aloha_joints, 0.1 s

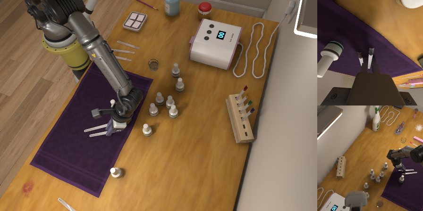R joints -20 42 26 78 -32 56 -35, 439 45 20, -11 -51 -85, 98 -21 0, 10. Camera 783 168 775, -43 11 -89, 38 92 -7
[-0.345, 0.739, 0.454, 1.353, -0.560, 0.984, -0.608, 0.13]

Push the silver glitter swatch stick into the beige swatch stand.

[-0.343, 0.724, 0.450, 1.361, -0.551, 0.985, -0.619, 0.08]
